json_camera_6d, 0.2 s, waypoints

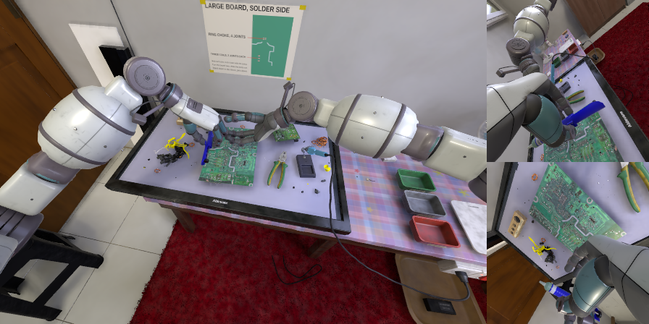R -45 -120 669, -100 -3 1, -1 53 85, 55, tips 21 21 153, 30 96 155, 6 96 155. L -113 -68 627, 1 48 88, -100 -6 5, 19, tips 21 -39 153, 30 -80 154, 6 -77 155. Base. Head 0 52. Camera 1314, 0 -62 -78
{"right": {"position": [-0.045, -0.120, 0.669], "rotation": [0.028, -0.846, 0.533, -0.009, 0.533, 0.846], "gripper": 0.055, "thumb": [0.021, 0.021, 0.153], "index": [0.030, 0.096, 0.155], "middle": [0.006, 0.096, 0.155]}, "left": {"position": [-0.113, -0.068, 0.627], "rotation": [-0.074, 0.875, -0.478, -0.997, -0.060, 0.045], "gripper": 0.019, "thumb": [0.021, -0.039, 0.153], "index": [0.030, -0.080, 0.154], "middle": [0.006, -0.077, 0.155]}, "base": [0.000, 0.000, 0.000], "head": [-0.001, 0.902]}

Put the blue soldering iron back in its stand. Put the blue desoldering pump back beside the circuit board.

{"right": {"position": [-0.044, -0.120, 0.669], "rotation": [0.026, -0.846, 0.532, -0.006, 0.532, 0.846], "gripper": 0.055, "thumb": [0.021, 0.020, 0.153], "index": [0.030, 0.096, 0.155], "middle": [0.006, 0.096, 0.155]}, "left": {"position": [-0.113, -0.068, 0.626], "rotation": [-0.074, 0.876, -0.477, -0.997, -0.060, 0.045], "gripper": 0.004, "thumb": [0.021, -0.053, 0.149], "index": [0.029, -0.073, 0.152], "middle": [0.006, -0.070, 0.152]}, "base": [0.000, 0.000, 0.000], "head": [-0.001, 0.902]}
